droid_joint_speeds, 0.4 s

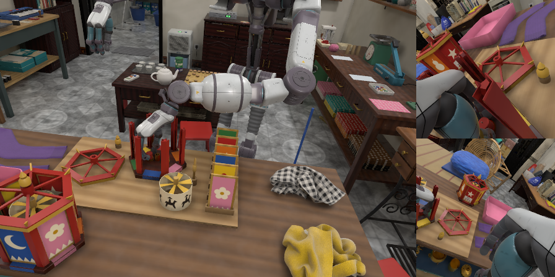R joints 67 84 -56 117 -108 58 -154, 603 -437 344, 0 0 -100, 98 18 0, 26, tips 22 35 153, 30 82 155, 6 81 154. L joints 64 16 -71 80 27 -60 45, 766 -105 58, 2 0 -100, -94 34 -2, 19, tips 21 -38 153, 30 -77 155, 5 -77 155. Torso joints 550. Camera 1465 425 694, -77 -33 -54, -44 89 8

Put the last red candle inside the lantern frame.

[0.00, 0.00, 0.00, 0.00, 0.00, 0.00, 0.00, 0.78, 0.000, 0.000, 0.000, 0.000, 0.000, 0.000, 0.000, 0.000, 0.000, 0.09, 0.04, 0.08, 0.18, 0.09, -0.21, -0.02, 0.79, 0.000, 0.004, 0.000, 0.000, -0.010, -0.001, 0.000, -0.010, 0.000, 0.000]
